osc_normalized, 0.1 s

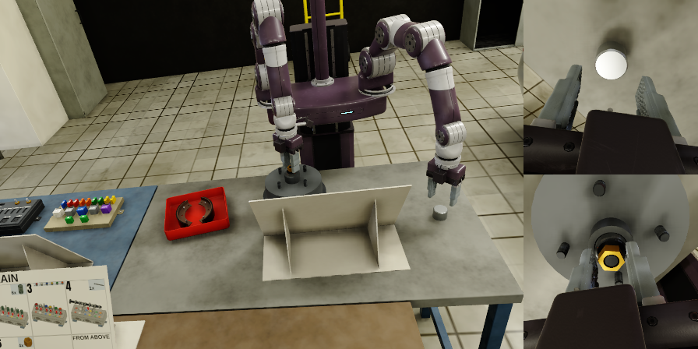R 329 -140 1020, 0 0 -100, -71 -70 0, 33. L 458 322 940, 0 -1 -100, -70 -71 0, 60. Base. Camera 1498 -62 1773, -83 -13 -55, -6 99 -15

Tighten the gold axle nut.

[0.001, 0.002, 0.001, -0.002, -0.003, 0.324, 0.30, 0.000, 0.000, 0.000, 0.000, 0.000, 0.000, -0.27, 0.000, 0.000, 0.000]
